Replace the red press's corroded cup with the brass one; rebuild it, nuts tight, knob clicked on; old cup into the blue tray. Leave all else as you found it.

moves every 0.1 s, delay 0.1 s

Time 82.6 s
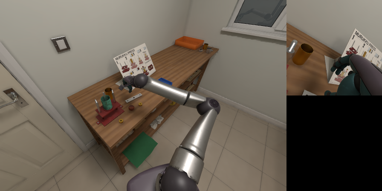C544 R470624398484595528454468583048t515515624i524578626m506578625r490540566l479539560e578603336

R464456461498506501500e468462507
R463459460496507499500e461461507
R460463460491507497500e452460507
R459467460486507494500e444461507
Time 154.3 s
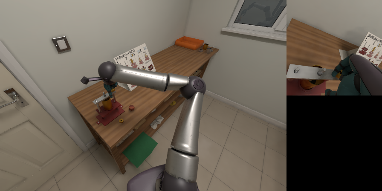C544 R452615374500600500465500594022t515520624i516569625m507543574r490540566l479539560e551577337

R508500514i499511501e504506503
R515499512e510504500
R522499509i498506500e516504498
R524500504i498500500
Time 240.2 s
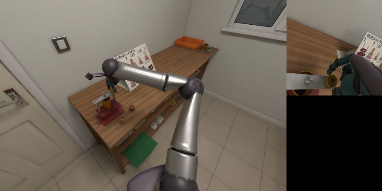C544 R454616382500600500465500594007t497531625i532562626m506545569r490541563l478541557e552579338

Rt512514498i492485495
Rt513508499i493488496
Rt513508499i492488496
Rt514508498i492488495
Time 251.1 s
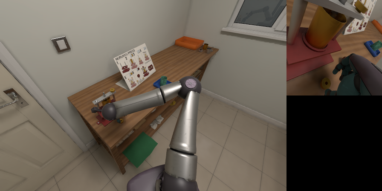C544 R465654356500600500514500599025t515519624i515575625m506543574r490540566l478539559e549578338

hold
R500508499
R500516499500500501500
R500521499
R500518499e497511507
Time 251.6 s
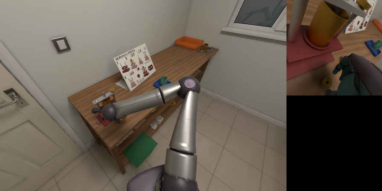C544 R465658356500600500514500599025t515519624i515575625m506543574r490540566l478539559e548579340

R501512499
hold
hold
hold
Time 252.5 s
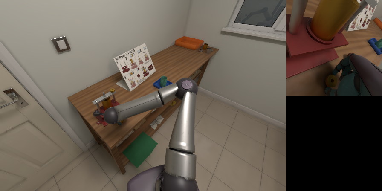C544 R465661356500600500514500599018t516525625i515571625m506543574r490540566l478539559e547581341

Rt500504500
Rt499504500i499496500
Rt499500500i499496500
Rt500503499i500497499
Rt501509497i501493498m500500498r500501498l501501498
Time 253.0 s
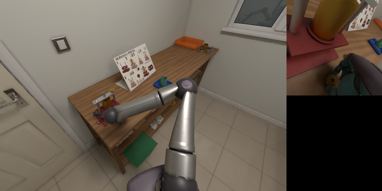C544 R465661356500600500514500599014t515526625i515568625m506543574r490540566l478539559e547581341

Rt501515496i502488497m500500497r500500497
R501496499i502487497m500500497r500500497l501501497
R501489499m500500497r500500497
R501482500m500500497r500500497l500500498
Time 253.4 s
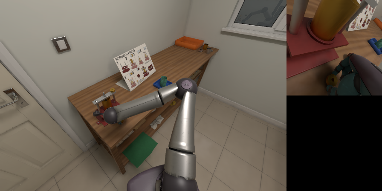C544 R465660356500600500514500599012t515529624i516568625m506543571r490540563l479540556e548581340

R501478500m500500497r500500497l500500498
R501481499m500500497r500500497l500500498
R501488499
Rm500500497r500501497l500501498
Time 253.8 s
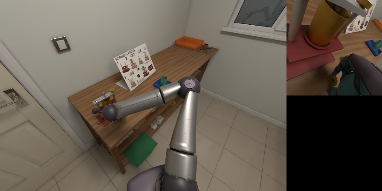C544 R465654356499600500514500599012t515529624i516568625m506543567r490540559l479540554e549577338

hold
hold
R501493499502499502500m500501498r499501499l500501498e505500499
R501487499505497504500e509497495
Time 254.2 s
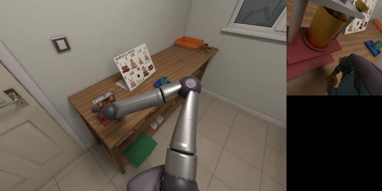C544 R465654356499600500514500599012t515529624i516568625m506543565r490541557l478541552e549577338

R501478498508495506500e516493491
R500471497511493508500t502513497m500501499r500501499e520490487
R498463498513492510500e523488484
R496457498514491511500e524488483
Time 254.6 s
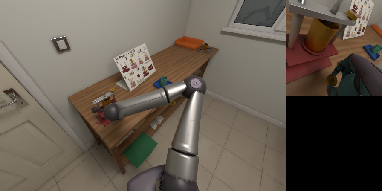C544 R465644356490599511507489599013t516529624i516568625m506545563r490542556l478542551e555574334

R491450499513489508500e520488483
R485446500510487505500e514489486
R477444502507487502500e504490490
R471446504504486499500e494491496
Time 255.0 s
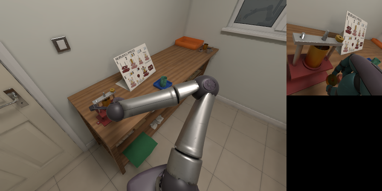C544 R460629356481596521496478597013t516529624i516568625m506545562r490542556l478542551e560570329

R465450505500487496500e481492501
R460455506496487492500e470493506
R458464506492488490500e459495510
R458473507489488488500e453498512
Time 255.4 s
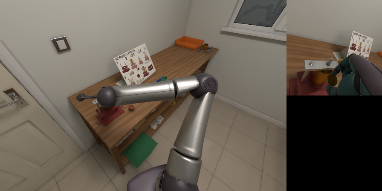C544 R448613358484597517480479596013t516529624i516568625m506545562r490542556l478542551e551567331

R461485507488490488500e451503513
R466496506488491489500
R478507503492494492500
R490513501
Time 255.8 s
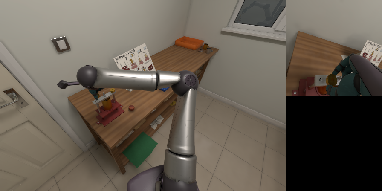C544 R435609360498600501466498594013t516529624i516568625m506545562r490542556l478542551e536569334

R499511499499499499500
hold
hold
hold
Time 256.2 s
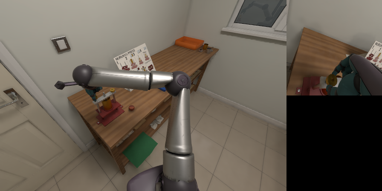C544 R434612360499600500465500594013t516529624i516568625m506545562r490542556l478542551e536570335

R501499500
R501501500
R501502500
R501504500
R501504500
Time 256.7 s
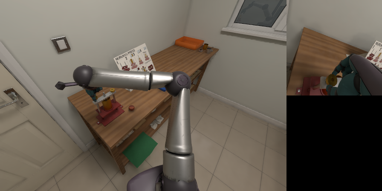C544 R434613361499600500465500594013t516529624i516568625m506545562r490542556l478542551e536570335

R501505499
R502505499t500513496i502487496r500501500
R502506499
R501505500
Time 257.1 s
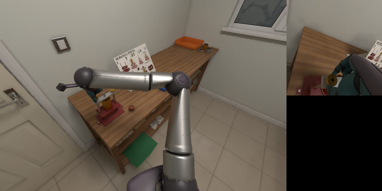C544 R434615361499600500465500594013t515528624i516567625m506545562r490543556l478542551e536570336

hold
hold
R501499499
hold
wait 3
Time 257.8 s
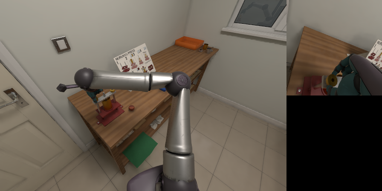C544 R434615361499600500465500594013t515528624i516567625m506545562r490543556l478542551e536570336

hold
Rt501509498i501492498
R501500498500500499500t500502500i500498500
R503500492t500498500i500501500
R506500486t500496500i500503500
R512500486t500492500i500504500m500500501r500499501l500500501
R518500489i500502500m500499505r500498503l500499504
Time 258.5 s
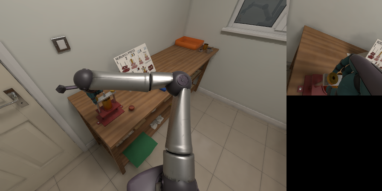C544 R436615358500600501465499594023t515524624i515579626m506545563r490543556l478542551e537569334

R520500491i500497500m500498507r500499503l500499503
R517500490t500498500m500498508r500499506l501498505e514500498
R509499487i500492499m500500506r500499505l500499503e507500499
R502499486i501492499m500501504r500500504l500500503
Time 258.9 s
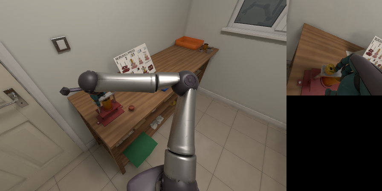C544 R441615355500600500466500594026t515520624i514578625m506543572r490541563l478540557e542568333

R494499486i501493499r500500502l500500502
R487500487r500500502
R481500490i502495500m500500501l501500501
R475500493i502498501l501500501
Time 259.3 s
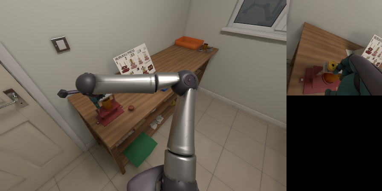C544 R437615351500600500466500594021t515520624i515566623m506543574r490541565l478540558e538567333

R475501499i501505502r500499501
R483502507i501510502e484506506
R493501511i500511502l500499501
R501500513i499508501
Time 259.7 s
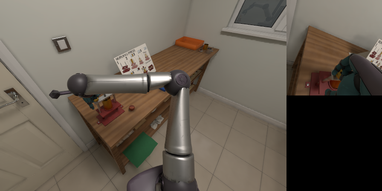C544 R432616353500600500466500594024t515520624i517574626m506544574r490540566l479539559e533568334

R508498512i499506500
R515499510
R520499507i498503499
R523499503e520501499
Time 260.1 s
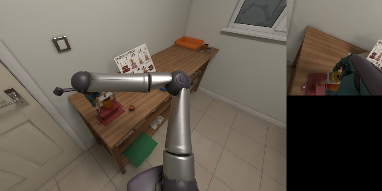C544 R435616357500600500465500594029t515519624i516583626m506544574r490540566l479539560e537569334

R521499496i498495500e518501498
R517499491i499493500
R509500488i500492500
R502499486i501493500
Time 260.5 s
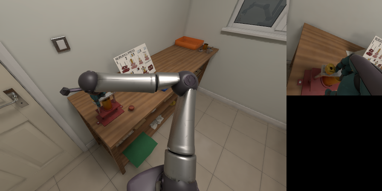C544 R441615355500600500466500594027t515519624i514579625m506544574r490540566l479539560e542568333

R494499486i501494500
R487499487
R481499490
R475500493i502495499e477502504
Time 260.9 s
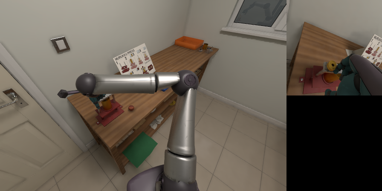C544 R439615352500600500468500595023t515519624i514571625m506543574r490540566l479539560e538567332

R473501498i502501500e478505506
R480502507i501508501
R492502512i500510502
R501500513i499509501
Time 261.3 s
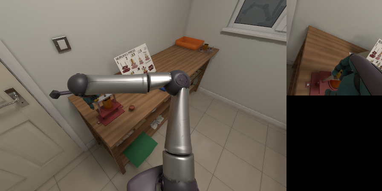C544 R432616353500600500466500594024t515520624i516573625m506544574r490540566l479539560e533568334

R509499511i499506500
R515498510i499506500
R520499508i498504500
R523499504i498499500e519502500
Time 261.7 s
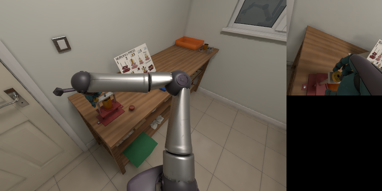C544 R435616356500600500465500594029t515519624i516584626m506544574r490540566l479539560e537568334

R521499497i498495500
R517499491i499493500
R509499487i500492500
R502499486i501493500
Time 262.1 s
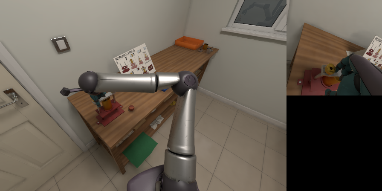C544 R441616355500600500466500594027t515519624i514579626m506544574r490540566l479539560e542568333

R494499487i501494499
R487499488
R481500490i502494500
R475500492e477503504
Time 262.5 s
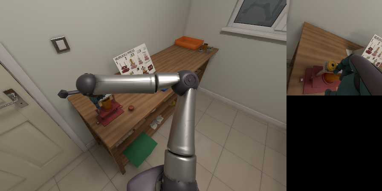C544 R437615351500600500467500594021t515519624i515567624m506543574r490540566l479539560e538567332

R473500498
R481502507i501509501
R492501512i500510501
R501500513i500509501
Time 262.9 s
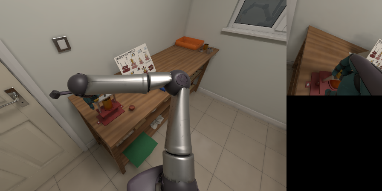C544 R432616353500600500466500594024t515519624i516573625m506544574r490540566l479539560e533568334

R508499512i499507501
R515499511
R520499508i498504500e518502501
R523499503e520502500
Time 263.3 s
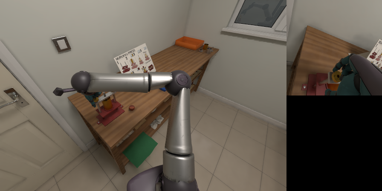C544 R435616357500600500465500594029t515519624i516583626m506544574r490540566l479539560e537568334

R521499496i498495499
R517500491i499493499
R509499488i500492499
R502499487i501493500
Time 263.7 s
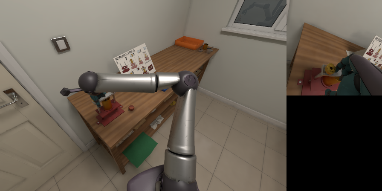C544 R441616355500600500466500594027t515519624i514579625m506544574r490540566l479539560e542568333

R494499487i501495500
R487499487i501494500
R480500489i502493500
R475500493i502495500e477502504
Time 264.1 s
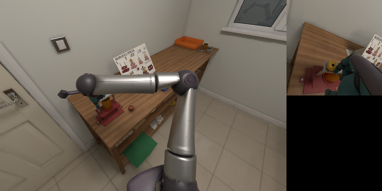C544 R439616352501600500468500595025t515519624i514574625m506543574r490540566l479539560e538566332

R472500497e478505506
R478502506i501508501
R491502512i500510502
R501500513i500508501
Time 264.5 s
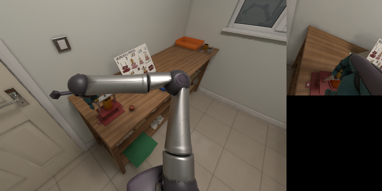C544 R432616353500600500466500594024t515519624i516573625m506544574r490540566l479539560e533568334

R509498511i500505501
R514498510i499504500
R513499507
hold
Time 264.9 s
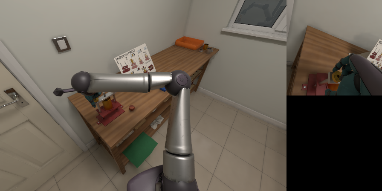C544 R435616357500600500465500594029t515519624i516582626m506544574r490540566l479539560e536568334

Ri498496499
Ri498494499
Ri499493499
Ri499492500
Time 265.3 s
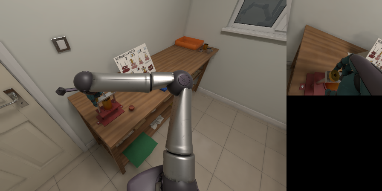C544 R435616357500600500465500594029t515519624i515582625m506544574r490540566l479539560e537568334

Ri500491500
Ri500490500
R506499498i500489499
R512499498i500488499e509502501
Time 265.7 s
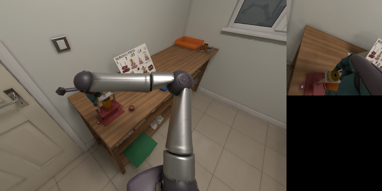C544 R436616357500600500465500594028t515519624i514581626m506544574r490540566l479539560e537568334

R517499496i501487499
R518499492
R514499488i502486499
R507499485
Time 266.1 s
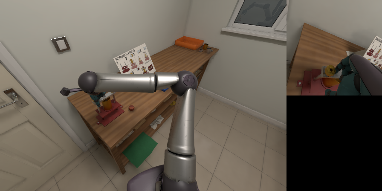C544 R440616356500600500466500594025t515519624i514575625m506544574r490540566l479539560e541568333

R498499485
R490499486
R485500489i501501500e483500502
R480500493i501505500e480502503
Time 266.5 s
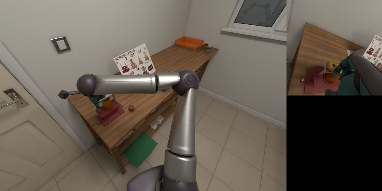C544 R438616352500600500466500594020t515519624i515565624m506544574r490540566l479539560e539567333

R480500499i501509501e480504504
R482501504i500512501
R488501509i500514502
R496501513i499513502
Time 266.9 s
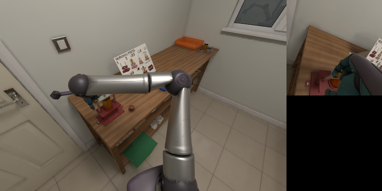C544 R432616352500600500465500594024t515519624i517572625m506544574r490540566l479539560e533567334

R504500514i499510501
R511499511i498505500
R517498508
R520499504i499499500e518501500
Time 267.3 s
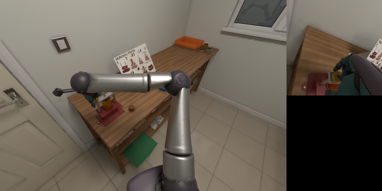C544 R435616357500600500465500594030t515519624i515584625m506544574r490540566l479539560e536568334

R521499500i499495500e519501499
R519499494i500493500e516501499
R514499490i500492500e511498497
R506499487i501492500
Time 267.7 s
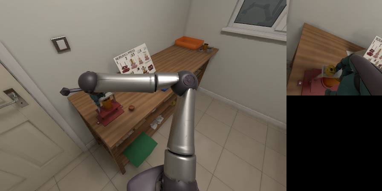C544 R441616355500600500466500594028t515519624i514580626m506544574r490540566l479539560e541568333

R498500486i501493499
R491500487i501494499
R485500489
R479499491i502497500
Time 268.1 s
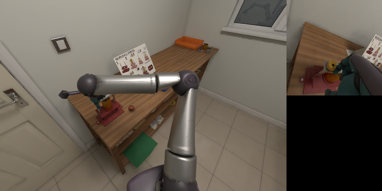C544 R440616352500600500467500594025t515519624i514574625m506544574r490540566l479539560e539567332

R474500495
R475501502i501506502e479506506
R485502509i500509502
R495501513i500510502
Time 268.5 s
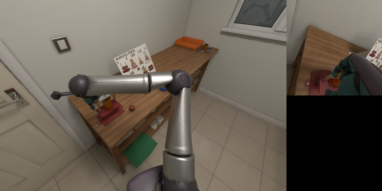C544 R433616352500600500465500594023t515519624i516571625m506544574r490540566l479539560e534567334

R504499513i499508501
R511499512i499507500
R513499514
R509499518i498503499
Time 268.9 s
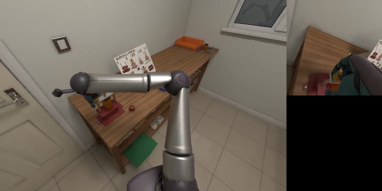C544 R434616356500600500465500594028t515519624i517581626m506544574r490540566l479539560e536568334

R503498517i498498499e499506504
R498498511i499496500
Ri500495500
Ri500495500
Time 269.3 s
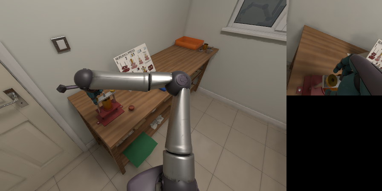C544 R434616361500600500465500594026t515519624i515577625m506544574r490540566l479539560e535569335

hold
hold
Rt500504500i500496500
Ri500495500
Rt500504500
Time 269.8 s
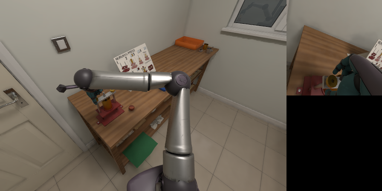C544 R434616361500600500465500594021t515522624i515572625m506544574r490540566l479539560e535569335

Rt500504500i500495500
Rt500504500i500495500
Rt500504500i500495500
Rt500499500i500495500
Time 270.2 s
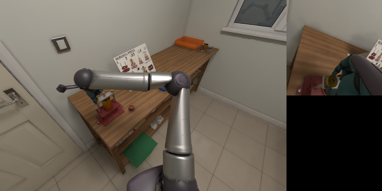C544 R434616361500600500465500594016t515525625i515568626m506544574r490540566l479539560e535569335

Rt500504499i501495499l500500499
Rt501510497i502491497m500500497r500500497l501501498
Rt501515496i502487496l501500497
Rm500500497r500500497l501501497
Rm500500497r500500497
